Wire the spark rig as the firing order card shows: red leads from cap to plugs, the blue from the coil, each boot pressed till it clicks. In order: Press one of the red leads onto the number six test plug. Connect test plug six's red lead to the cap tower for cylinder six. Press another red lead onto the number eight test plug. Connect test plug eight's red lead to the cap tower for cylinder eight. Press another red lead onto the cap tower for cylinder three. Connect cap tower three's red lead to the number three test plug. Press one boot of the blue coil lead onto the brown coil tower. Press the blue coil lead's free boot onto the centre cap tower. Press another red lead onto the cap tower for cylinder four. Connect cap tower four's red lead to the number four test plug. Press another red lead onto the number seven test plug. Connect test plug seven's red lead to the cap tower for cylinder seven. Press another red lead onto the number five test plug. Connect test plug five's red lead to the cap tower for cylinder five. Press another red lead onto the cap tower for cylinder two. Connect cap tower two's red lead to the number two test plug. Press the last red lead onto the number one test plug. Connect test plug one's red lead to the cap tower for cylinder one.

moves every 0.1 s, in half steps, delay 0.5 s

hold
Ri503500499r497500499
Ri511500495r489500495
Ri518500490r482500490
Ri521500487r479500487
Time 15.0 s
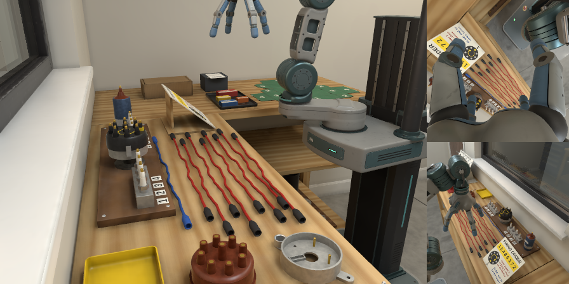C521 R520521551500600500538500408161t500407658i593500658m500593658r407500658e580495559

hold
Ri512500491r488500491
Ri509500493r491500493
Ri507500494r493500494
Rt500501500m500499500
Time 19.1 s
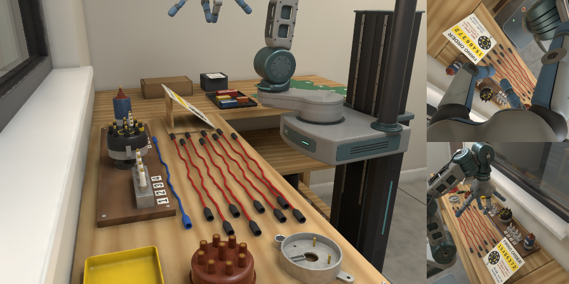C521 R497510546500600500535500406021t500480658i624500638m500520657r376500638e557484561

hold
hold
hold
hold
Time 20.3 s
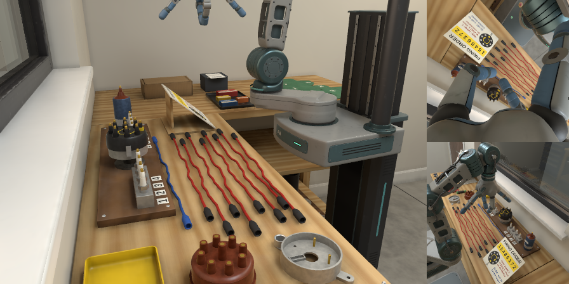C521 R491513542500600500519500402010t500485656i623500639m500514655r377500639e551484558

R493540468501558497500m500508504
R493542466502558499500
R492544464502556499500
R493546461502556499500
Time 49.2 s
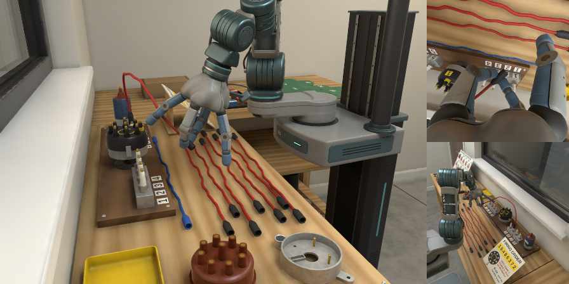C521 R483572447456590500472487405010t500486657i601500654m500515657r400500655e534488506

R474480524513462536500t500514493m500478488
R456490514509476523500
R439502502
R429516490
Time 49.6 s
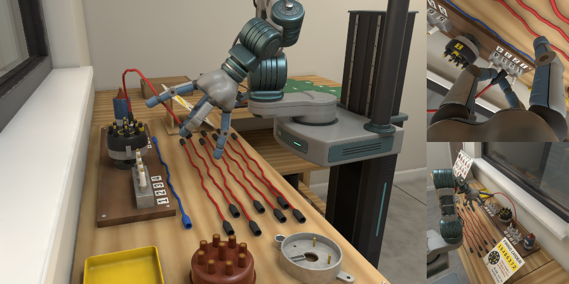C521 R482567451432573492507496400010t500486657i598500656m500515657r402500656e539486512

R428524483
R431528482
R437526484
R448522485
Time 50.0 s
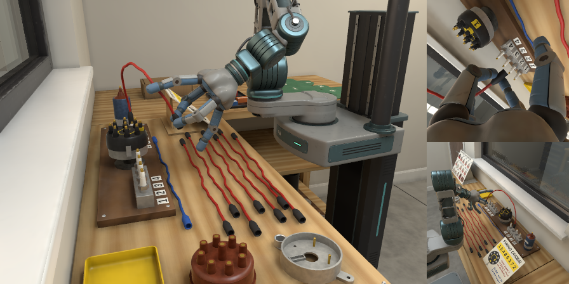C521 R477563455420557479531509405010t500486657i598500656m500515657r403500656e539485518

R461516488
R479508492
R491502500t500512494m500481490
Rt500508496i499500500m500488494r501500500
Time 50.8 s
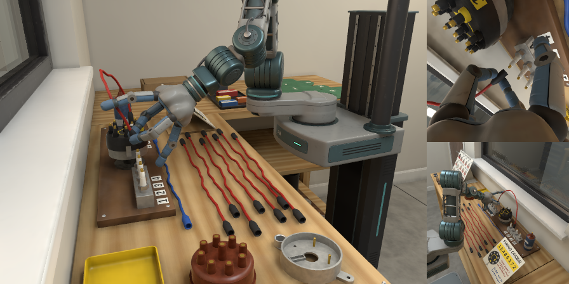C521 R452571450420556479532510406010t500486657i598500656m500515657r403500656e530490507

R503514501500498500500
R503516501
R500514500
R500514500
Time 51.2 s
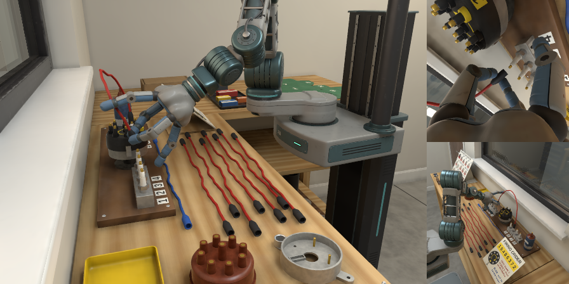C521 R452571450420556479532510406011t500486657i597500656m500515658r404500656e530489507

R500514500
R503510501
R501508502501500497500
R500504500505500487500
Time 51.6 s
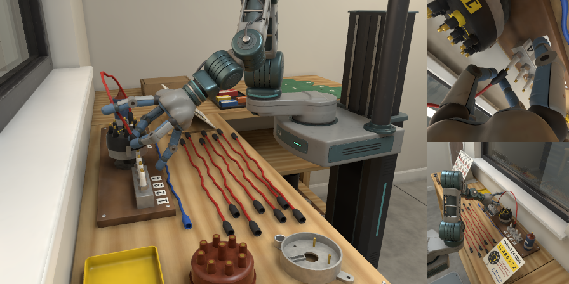C521 R453574450420556478533510406011t500486658i597500656m500515658r403500656e530490506

R497500499509500472500
R496500500511500462500t500509496i501500500m500487494
R496498500511498459500t500510495m500485492
R497498499510498466500t500511494m500483491
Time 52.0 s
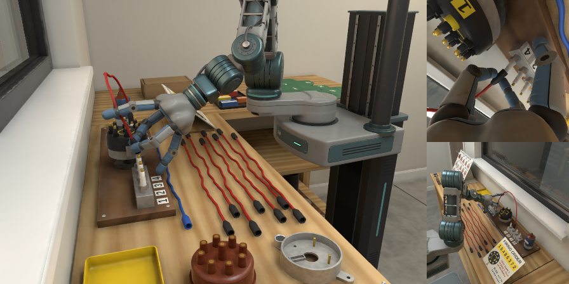C521 R453576450420556478533510406011t500486658i597500656m500515658r403500656e529491505

R497500499507498477500t500512493m500481489
R502500499501500497500t500510494m500482490
R505502502494500516500t500511494m500481489
R508502503491500533500t500513494m500479488
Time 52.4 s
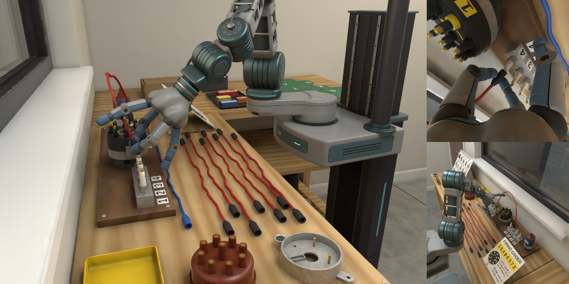C521 R452576450433572482535508407010t500486657i597500656m500515658r403500656e527489509

R509502505488500539500t500514493m500478487e519508489
R508504503490500534500
R505504502493500523500
R503508501497500512500
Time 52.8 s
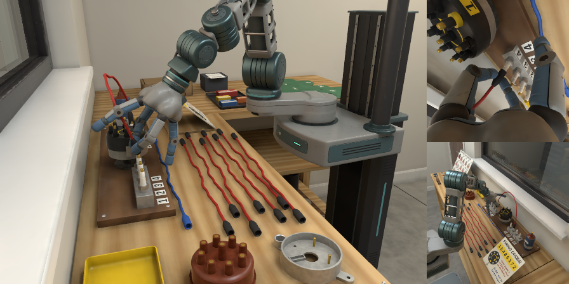C521 R452576449441579484536508407010t500486657i598500656m500515658r403500656e525489510

R503512501498500505500
R501510502
hold
hold
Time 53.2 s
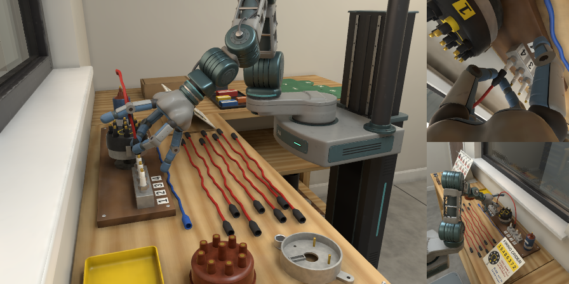C521 R453577450426564479535509407009t500487657i598500656m500515658r403500656e529490508

R498506501497498493500t500513493
R498504501492494484500t500509495i505500497m500484491r493500496
R499502503487492477500t500500499i517500490m500496497r485500491
R501500502483490475500t500494500i520500488m500504500r476500484
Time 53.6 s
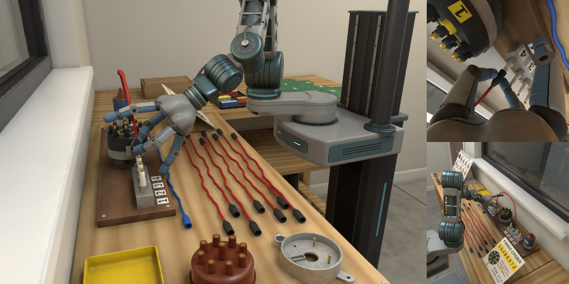C521 R454577450422559478534509406009t500487657i597500656m500515658r403500656e529491506

R501496502483490475500t500494500i518500488m500505500
R499490503483490475500t500495500i513500490m500505500r486500489
R496488502484490476500r492500493
R496490502489492481500t500500501i504500496m500501500r494500494
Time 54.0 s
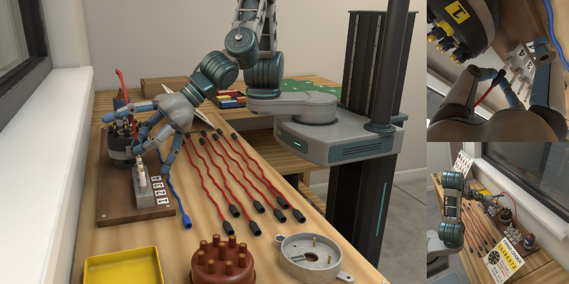C521 R453578450427563474537503407010t500486657i600500655m500515657r399500654e528490509

R496494502492496488500
Rt500501500r498500498
hold
Rr500500501
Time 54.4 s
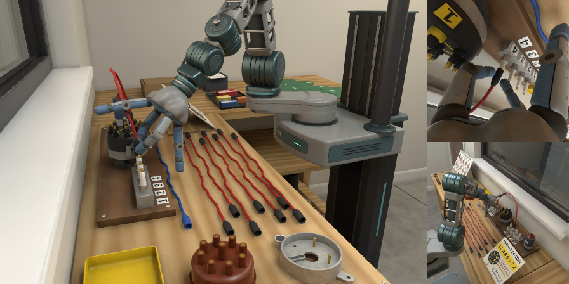C521 R454577450442571462542486410021t500479657i621500641m500520657r377500639e526488520

Rr502500502
R498500501
R499500503t500505500m500496500r503500503
hold
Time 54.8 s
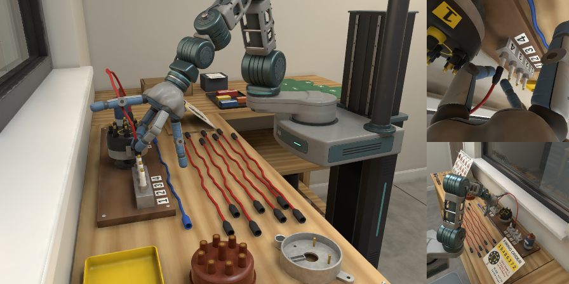C521 R454576450448573457543479412021t500480657i624500638m500520657r372500634e525488525

Rt500505500m500495500
Rt500500499m500495500
Rt500502499m500499499
Rt500512495i499500501m500485492r504500503
Rt500521489i496500504m500472482r506500506
Rt500526484i493500506m500464474r507500506
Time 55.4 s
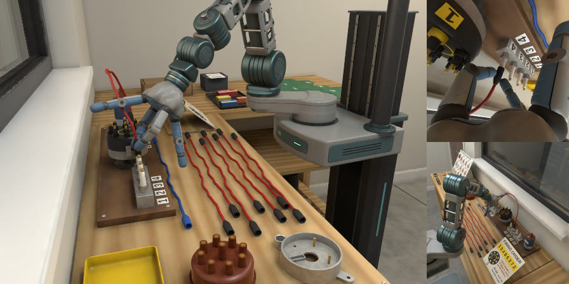C521 R453576451448573457543479412016t500483658i624500638m500518657r375500637e525488525

Ri493500506m500465474r507500505
R499494498i493500505r507500505
R499488498i493500505r507500505
R499478498i493500505r507500505
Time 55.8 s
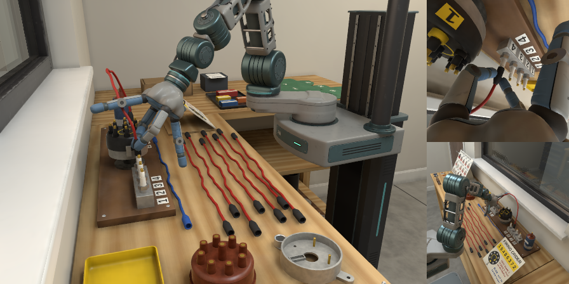C521 R453576451448573457543479412011t500485657i623500639m500515657r377500639e525488525

R502468499i493500505r507500505
R503464501i493500505r507500505
R506464504r507500504
R530462517i498500501r507500504
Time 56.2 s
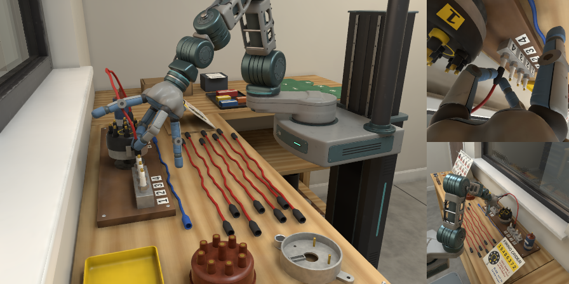C521 R453576451448574457543479412009t500486657i615500646m500514657r385500646e525488525

R559462531i503500498
R578464543i503500498r505500503
R584470546i499500500r504500502
R587472547
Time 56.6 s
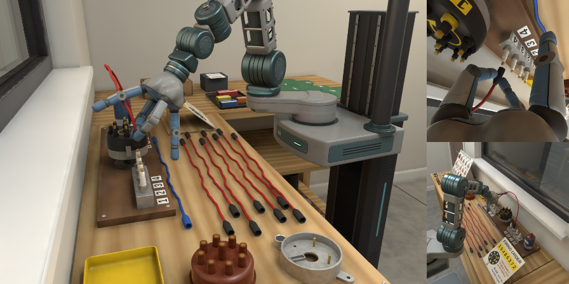C521 R454569451448573457543479412009t500486657i607500652m500514656r393500651e526486527

R585470544502500499500
R562466523504506500500i496500502r502500501
R534464502506514499500i495500503
R510472484507524501500
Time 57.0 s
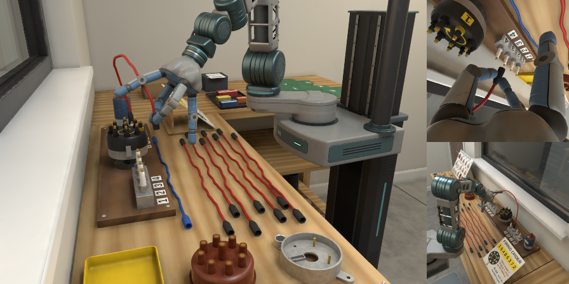C521 R467561457448573456543478412009t500486657i608500651m500514656r399500654e535484538

R497482479508530503500
R491488480508534507500
R491490482509536509500
R492490484509534514500
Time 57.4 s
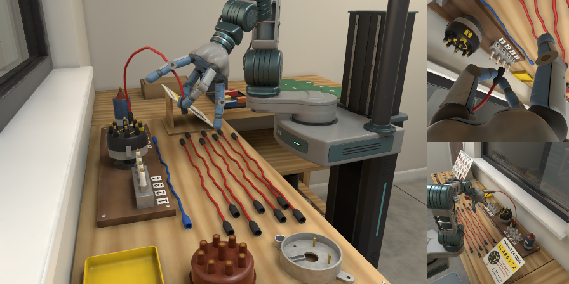C521 R482554464446573459541480411009t500486657i604500653m500514656r401500655e541484553

R493492486510534515500
R493494486513536518500
R495494485514538520500
R495494485513540518500
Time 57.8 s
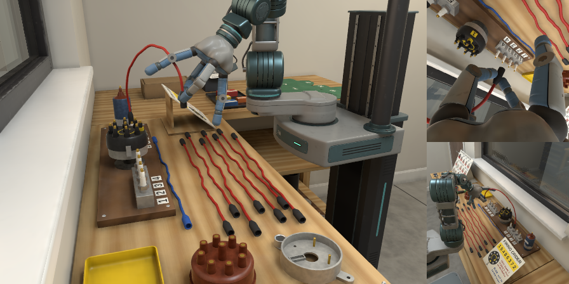C521 R481551461437574475521485403009t500486657i600500655m500514656r402500656e538484542

R491492486509542514500
R489494487503540505500e517516392
R492496488497538499500e520504413
R495494489492536497500e525500426
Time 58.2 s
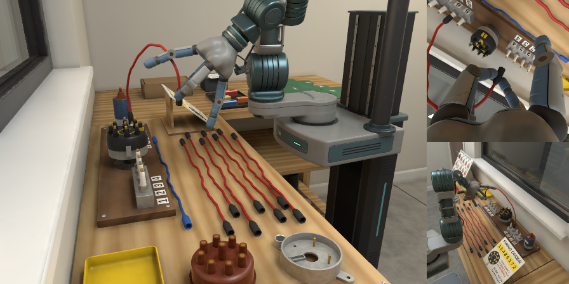C521 R479549459426567498497494400009t500486657i600500655m500513656r402500656e539484521

R491492491486538493500e520504435
R488494493480542490500e510508442
R482492491472540489500e499510452
R474492488473534491500e493512457
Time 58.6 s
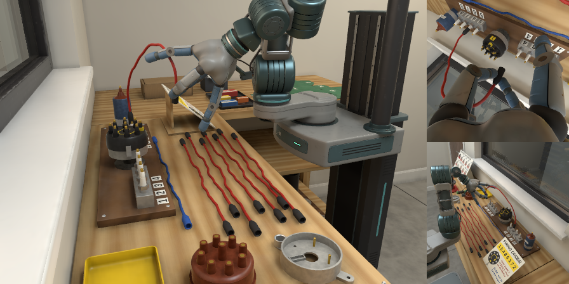C521 R477547456426563523468497405009t500486657i600500655m500513656r402500656e543487496

R458494482484520494500e484518452
R440500477493508499500e476526449
R423510483e470530455
R417518498e462528472
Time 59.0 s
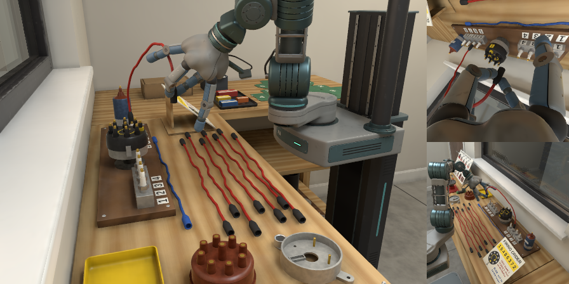C521 R476546454439571535442489419009t500486657i600500655m500513656r402500656e546488482

R424522517e460512499
R432522535e466498521
R442518545
R449518546
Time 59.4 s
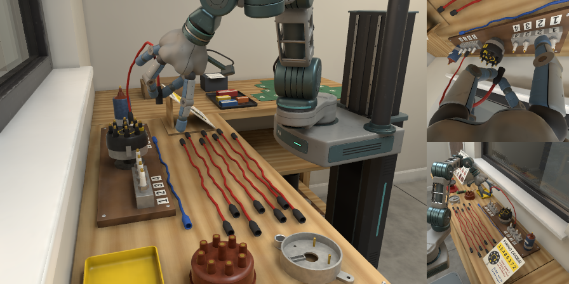C521 R469546451446577535431484429009t500486657i600500655m500513656r402500656e543492472

R451518546
R451520546
R453518545
R454520544499500498500
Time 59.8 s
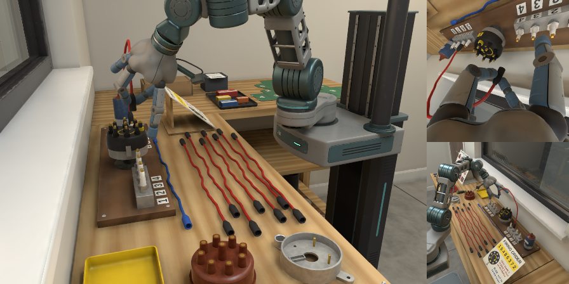C521 R451551455446577535431484429009t500486657i600500655m500513656r402500656e535496469

R458522538
R466524532
R482524518
R493520508
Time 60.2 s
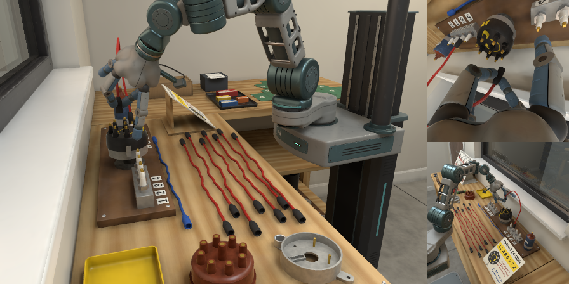C521 R441555464446576535431483429009t500486657i600500655m500513656r402500656e530495476

hold
R500502500
hold
hold
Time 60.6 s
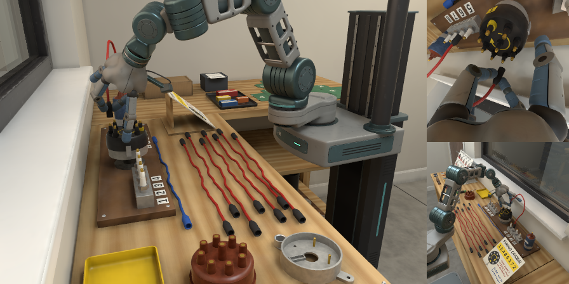C521 R433560472446577535431484429009t500486657i600500655m500513656r402500656e524495480

hold
hold
hold
hold
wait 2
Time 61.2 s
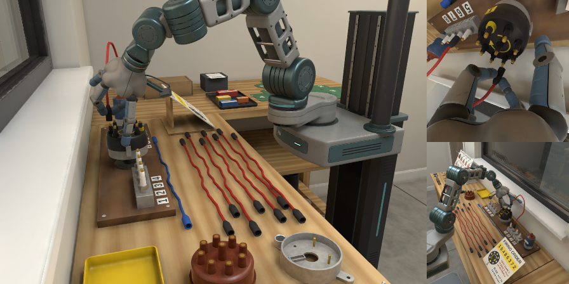C521 R432562472446577535431484429009t500486657i600500655m500513656r402500656e523495481

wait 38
R499502503
R498504505
R498506505
R499508503
R500512500
R501512497
R501510497
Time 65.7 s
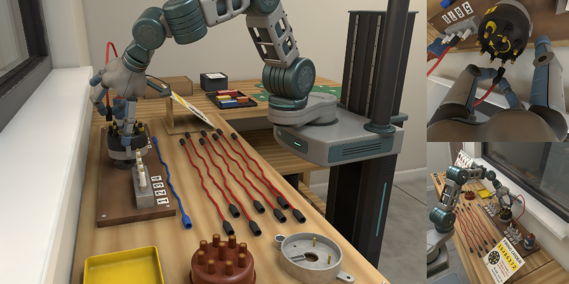C521 R432562472446577535431484429009t500486657i600500655m500513656r402500656e523495481

R501510497
R501508497
R501508497
hold
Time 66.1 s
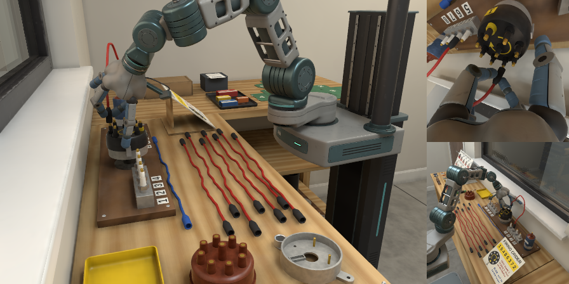C521 R432564473446577535431484429009t500486657i600500655m500513656r402500656e523495481

hold
hold
R500514496t500529480m500462469
R501522497t500530479m500461468
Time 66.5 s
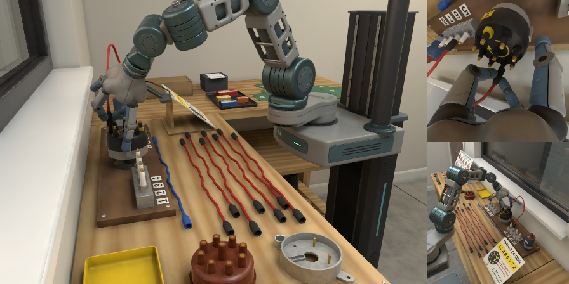C521 R432566473446577535431484429009t500486657i600500655m500513656r402500656e523495481

R498526496m500460467
R500524496
R498530496
R498532496
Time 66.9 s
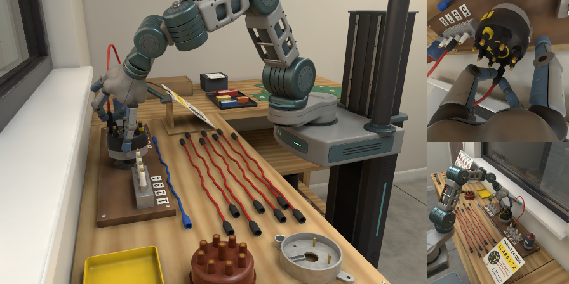C521 R432566473446577535431484429008t500486657i600500655m500513656r402500656e523495480

R498530496
R498530496
R498530496
hold
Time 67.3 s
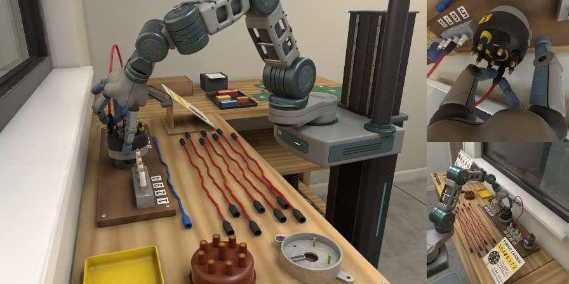C521 R432568473445576535431483430008t500486657i600500655m500513655r402500656e522496480

hold
R499514498499500498500
R500502500500500500500t500527481i500500499m500459467
R498500501t500520487i506500496m500468477r494500496
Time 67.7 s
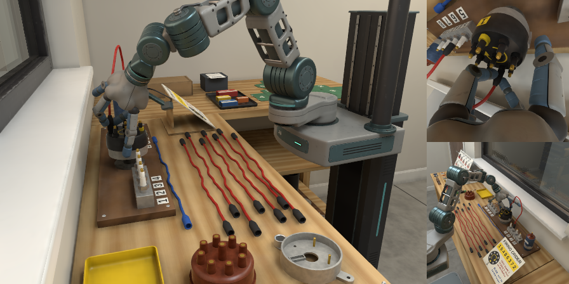C521 R432569473445576535431482430008t500487656i600500655m500514656r402500656e522496480

R498500501t500505497i517500489m500488493r482500489
Rt500494501i521500486m500503500r480500487
Rt500493502i517500488m500506501r484500489
Rt500493502i510500492m500506501r485500488
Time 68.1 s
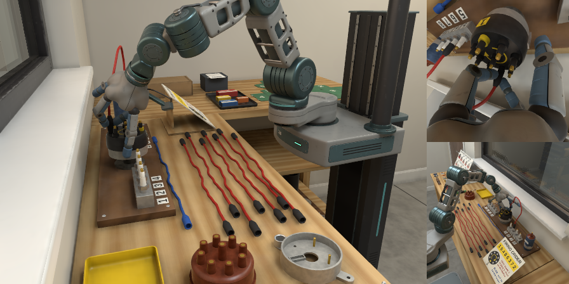C521 R433569473445576535431482430008t500488655i600500655m500515656r402500656e522496480

Rm500504501r487500488
Rt500499500m500501500r490500490
Rt500501500
Rm500499500
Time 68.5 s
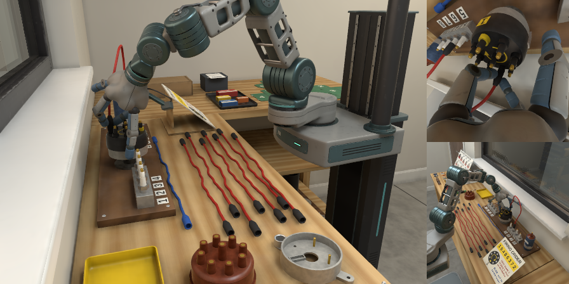C521 R432569473445576535431483430011t500485656i614500646m500516656r388500648e523496480

Rr500500501
Rr502500502
Rr503500503
R500490500497500499500r503500503
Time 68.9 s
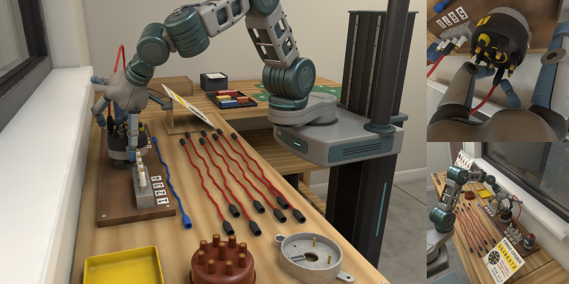C521 R432569473445576535431483430023t500479658i624500639m500521657r372500634e523496480

R498474501493500495500r503500503
R505460496487500491500
R517450481481498487500r502500502
R537448462476500483500r502500502
R556450446471502476500r501500501
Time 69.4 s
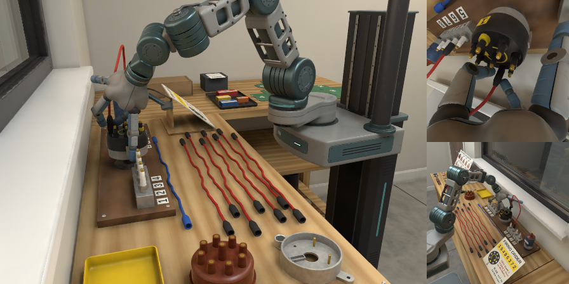C521 R432569473445576535431483430021t500480658i624500638m500520657r373500635e523496480

R566452435469504473500
R570452433468506471500
R572454432473504475500t500504498m500496498
R575454435477498484500t500513493i498500502m500481490r504500504
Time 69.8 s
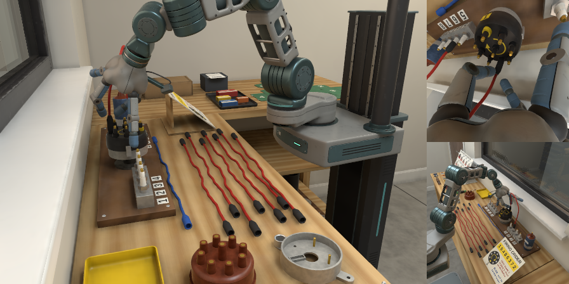C521 R435560470451583526430480431021t500480658i623500639m500520657r375500637e524493484

R587456450485494492500t500504498i499500500m500493497r501500500
R601460474t500511494i498500502m500482490r504500503
R597476504t500518488i495500504m500474480r504500504
R581498535t500495504i501500499m500509506r498500498
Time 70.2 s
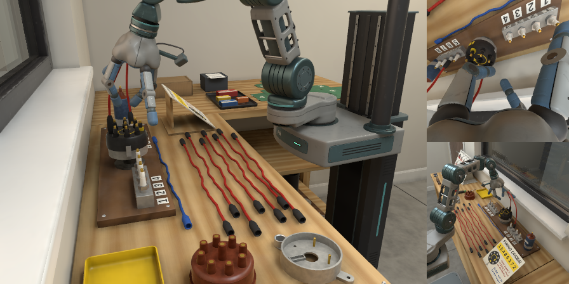C521 R449550456468594508424479438021t500480658i624500638m500520657r376500638e528491486

R553522559505506496500t500500501i500500499m500498500r499500499
R525542570510512493500t500493505i504500497m500511507r496500496
R505554571514514491500t500495503
R496556571515512490500r498500498
